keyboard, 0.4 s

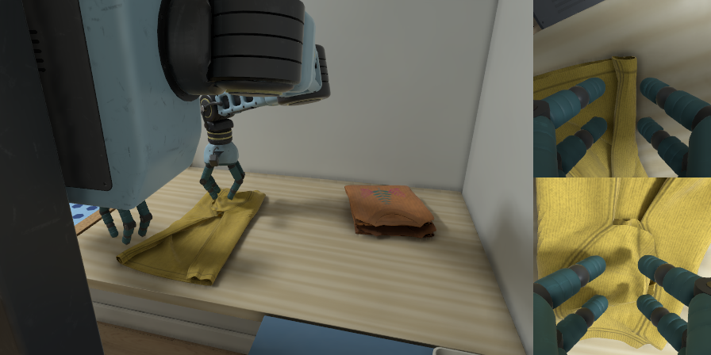R -118 407 906, 0 100 0, -100 0 8, 24, tips 19 -20 131, 19 20 131, -19 20 131, -19 -20 131. L -292 396 694, 0 100 1, -78 -1 63, 26, tips 19 21 131, 19 -21 131, -19 -21 131, -19 21 131. Base. Camera 465, -1 38 93, 100 2 0

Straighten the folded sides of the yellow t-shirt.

R> f20 w3
